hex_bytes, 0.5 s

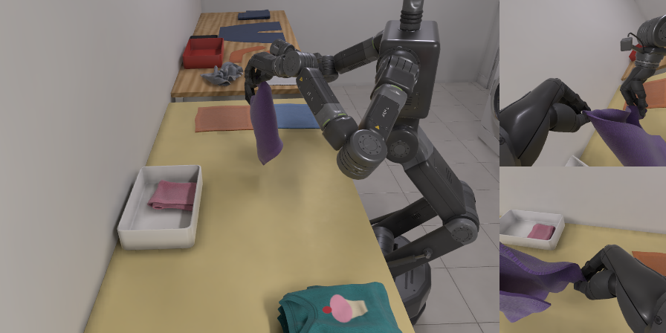R 5 610 1394, 2 83 -56, -99 10 11, 0, tips 16 39 125, 22 52 126, 6 49 126, -12 47 121, -28 49 110. L 11 460 1252, -38 81 45, 52 58 -63, 0, tips 16 -41 125, 21 -55 127, 4 -44 123, -13 -47 122, -27 -49 109. Base. Camera 823, -1 53 85, 100 3 0

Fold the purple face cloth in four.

800800800800800800FFF800800800800800800800800800800800800800800800800800800800800800FFF800800800800800800800800800800800800800800800800800800
